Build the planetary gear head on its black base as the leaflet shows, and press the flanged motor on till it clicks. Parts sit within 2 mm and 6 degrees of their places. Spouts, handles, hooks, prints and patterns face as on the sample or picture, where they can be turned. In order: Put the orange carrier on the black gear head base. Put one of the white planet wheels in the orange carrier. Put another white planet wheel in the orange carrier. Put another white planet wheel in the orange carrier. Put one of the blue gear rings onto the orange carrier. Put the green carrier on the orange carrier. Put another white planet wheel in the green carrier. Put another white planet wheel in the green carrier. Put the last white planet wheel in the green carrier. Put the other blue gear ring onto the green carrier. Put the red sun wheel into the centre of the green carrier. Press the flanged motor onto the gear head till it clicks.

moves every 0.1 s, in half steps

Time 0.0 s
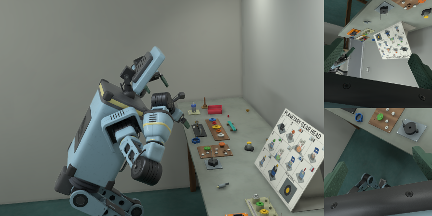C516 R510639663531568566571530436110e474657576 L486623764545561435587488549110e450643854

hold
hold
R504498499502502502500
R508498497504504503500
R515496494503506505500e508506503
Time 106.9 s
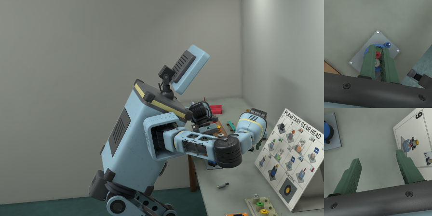C516 R592679658496588548600503503059e551641569 L552690685528586457415501447010e543674780

L494508501
L496510501
L496512501
L498512500
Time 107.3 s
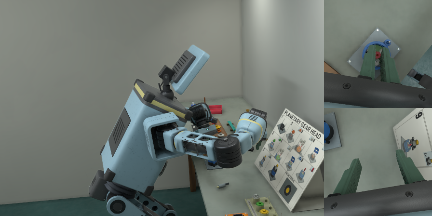C516 R592679658496588548600503503059e551641569 L552692685528586457415501447010e543675780

L500512500
L500510500
L500510500
L500510500
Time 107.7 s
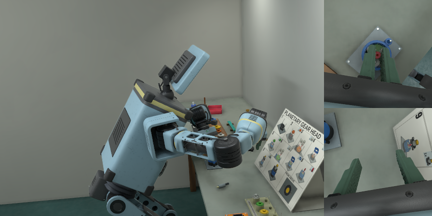C516 R592679658496588548600503503059e551641569 L552694685528586457415501447010e542676781

L500508500
hold
hold
L498502500
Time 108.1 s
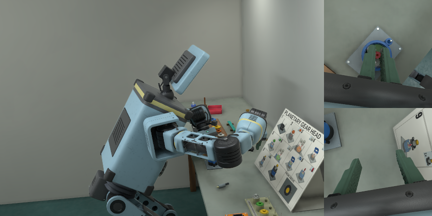C516 R592679658496588548600503503059e551641569 L552695685528585456415501447010e542677781

L498500502502500500510
L500500502502500500509
L500500500
hold
hold
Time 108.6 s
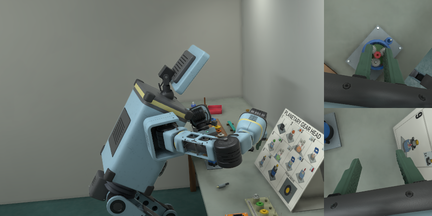C516 R592679658496588548600503503059e551641569 L551695685528586457416501447019e542676781

hold
L500492500
L502484502
L513478510500498502500
L529476522500494502500
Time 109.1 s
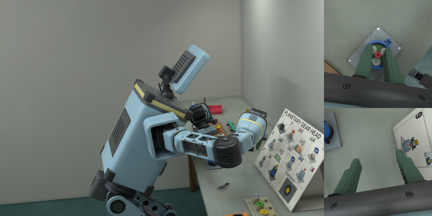C516 R592679658496588548600503503059e551641569 L552692686528586457416501446019e543675781

L547480537502492502500
L564486549502492500500e488490539
L576490559502490502500e484492544
L585494569502488502524e482492544
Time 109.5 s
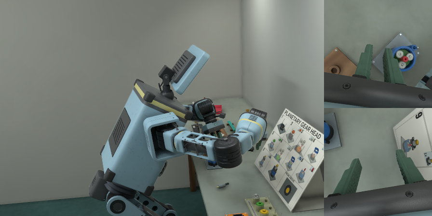C516 R592679658496588548600503503059e551641569 L565688696529587460419500441019e541672789

L589496571504488503500
L589500569504488503500
L587502569504488503500
L587506569504488501500
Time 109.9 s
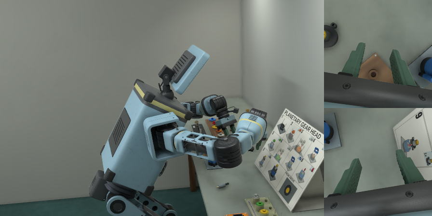C516 R592679658496588548600503503059e551641569 L584688711531588465425500434043e538669796

L580508564502490500500
L571510556502490500500
L558512547502492500500
L544514534502494500500
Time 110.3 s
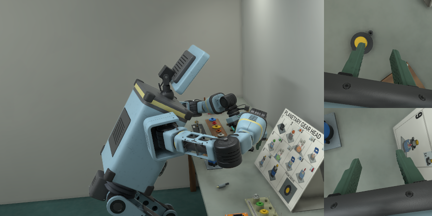C516 R592679658496588548600503503059e551641569 L600690724532589468430500429043e537668798

L527514522502496500500
L515512510
L506508503500498500500
hold
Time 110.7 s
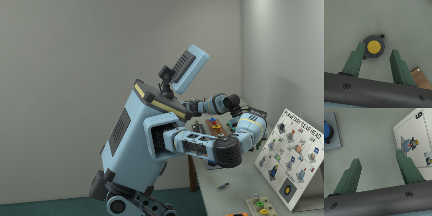C516 R592679658496588548600503503059e551641569 L604692727533589469431500427043e537668798

hold
hold
L502506498
L506514497
L513528496
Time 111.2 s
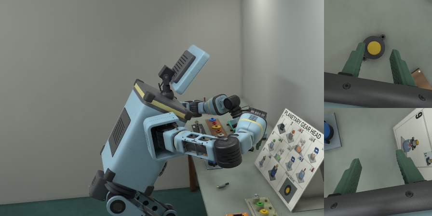C516 R592679658496588548600503503059e551641569 L605694726533589469431500427043e537669798

L515538496500498500500
L512544498
L506544499
L502536498
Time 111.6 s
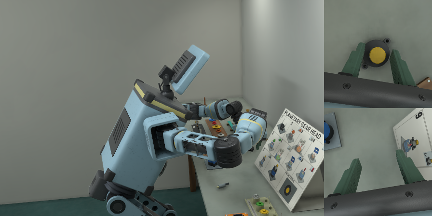C516 R592679658496588548600503503059e551641569 L607703726533589470432500427043e536673796

L500522500
L500510500
hold
L500500500500500500460
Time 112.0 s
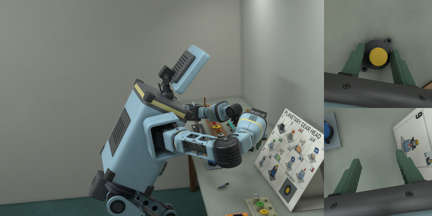C516 R592679658496588548600503503059e551641569 L607706726533589470432500427043e536674796

L500500500500500500460
L500500500500500500460
hold
hold
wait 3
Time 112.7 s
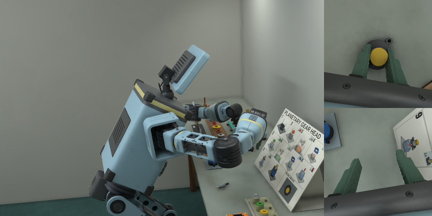C516 R592679658496588548600503503059e551641569 L607706726533589470432500427025e536674796

L500494500
L500484500
L496468497500502500500
L491456493500504500500
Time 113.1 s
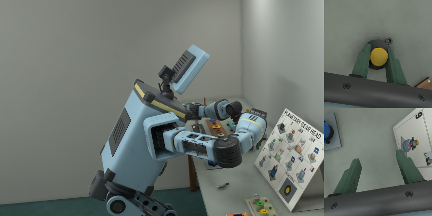C516 R592679658496588548600503503059e551641569 L607701725533589469431500427025e536672796

L476446483500506500500
L460442468500508500500
L440446455500508500500
L427452445500510500500
